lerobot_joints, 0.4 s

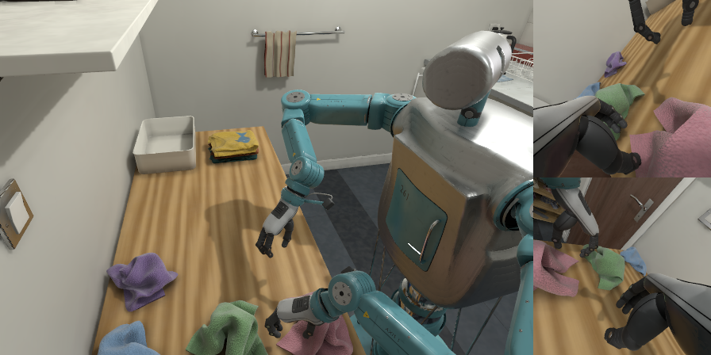R joints 94 36 -103 120 43 -63 72, 472 -71 113, 0 0 -100, 91 42 0, 37, tips 15 21 124, 21 73 125, 4 73 126. L joints 61 46 -73 116 35 -65 49, 484 136 56, -1 0 -100, -92 40 0, 47, tips 16 -17 124, 21 -78 126, 4 -80 125. Torso joints 276. Base. Camera 637 539 772, -18 -81 -56, -98 21 0
{"right_j1.pos": 94.3, "right_j2.pos": 36.5, "right_j3.pos": -102.8, "right_j4.pos": 120.1, "right_j5.pos": 43.3, "right_j6.pos": -63.0, "right_j7.pos": 72.2, "right_grip.pos": 38, "right_thumb_x.pos": 15.2, "right_thumb_y.pos": 20.8, "right_thumb_z.pos": 124.3, "right_index_x.pos": 20.8, "right_index_y.pos": 72.7, "right_index_z.pos": 125.4, "right_middle_x.pos": 4.1, "right_middle_y.pos": 72.5, "right_middle_z.pos": 125.6, "left_j1.pos": 61.0, "left_j2.pos": 45.7, "left_j3.pos": -73.5, "left_j4.pos": 116.4, "left_j5.pos": 35.3, "left_j6.pos": -64.7, "left_j7.pos": 49.1, "left_grip.pos": 49, "left_thumb_x.pos": 15.6, "left_thumb_y.pos": -17.1, "left_thumb_z.pos": 124.3, "left_index_x.pos": 21.2, "left_index_y.pos": -78.3, "left_index_z.pos": 125.6, "left_middle_x.pos": 3.9, "left_middle_y.pos": -80.1, "left_middle_z.pos": 125.2, "t1.pos": 276.2, "forward.pos": 0.0, "left.pos": 0.0, "turn_left.pos": 0.0}

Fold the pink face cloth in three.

{"right_j1.pos": 94.3, "right_j2.pos": 36.5, "right_j3.pos": -102.8, "right_j4.pos": 120.1, "right_j5.pos": 43.3, "right_j6.pos": -63.0, "right_j7.pos": 72.2, "right_grip.pos": 39, "right_thumb_x.pos": 15.2, "right_thumb_y.pos": 20.6, "right_thumb_z.pos": 124.3, "right_index_x.pos": 20.7, "right_index_y.pos": 72.8, "right_index_z.pos": 125.4, "right_middle_x.pos": 4.1, "right_middle_y.pos": 72.1, "right_middle_z.pos": 125.6, "left_j1.pos": 60.4, "left_j2.pos": 49.4, "left_j3.pos": -75.6, "left_j4.pos": 115.2, "left_j5.pos": 40.2, "left_j6.pos": -55.0, "left_j7.pos": 37.0, "left_grip.pos": 49, "left_thumb_x.pos": 14.7, "left_thumb_y.pos": -15.6, "left_thumb_z.pos": 124.3, "left_index_x.pos": 21.2, "left_index_y.pos": -78.4, "left_index_z.pos": 124.6, "left_middle_x.pos": 3.9, "left_middle_y.pos": -78.2, "left_middle_z.pos": 125.2, "t1.pos": 276.2, "forward.pos": 0.0, "left.pos": 0.0, "turn_left.pos": 0.0}
